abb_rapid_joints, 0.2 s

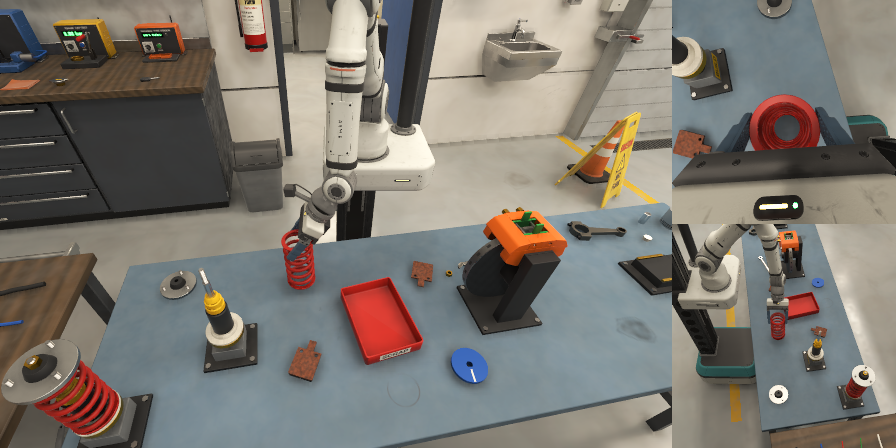R joints 14 35 137 -91 31 -15, 400 -205 906, -1 -53 -85, -100 0 1, 81. Torso joints 583. Base. Camera 1017 -105 1528, -74 1 -67, 1 100 1
MoveAbsJ [14.1,35.4,136.8,-91.2,31.2,-15.3], vmax, fine, tool0;
g_MoveTo 81.2;
Set_torso [582.6];
Set_base [0.0,0.0,0.0];

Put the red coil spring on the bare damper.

MoveAbsJ [14.7,26.4,135.9,-76.3,32.2,-33.4], vmax, fine, tool0;
g_MoveTo 65.6;
Set_base [0.2,0.0,0.0];
